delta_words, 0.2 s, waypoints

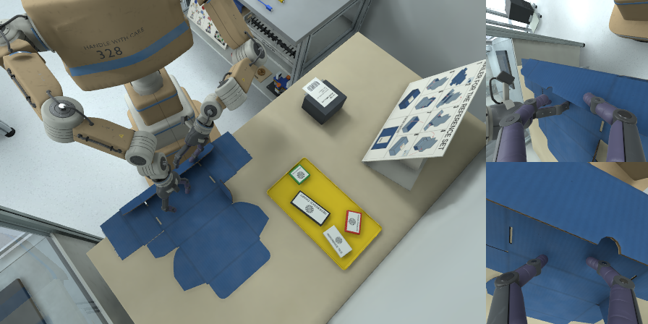R -230 1038 270, 16 97 -19, 51 9 86, 61, tips 0 -39 146, 0 38 147. L -211 982 390, -47 75 -46, 52 66 54, 56, tips 0 34 146, 0 -38 147. Base. Camera 1860, -1 93 37, 100 1 0

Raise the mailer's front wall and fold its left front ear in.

R left 4 down 10 away 2 tipnear 1 tipleft 1 open 11t500500500i500511502 L left 6 up 7 away 9 tipaway 0 open 2t500501500i500500500 B500500500
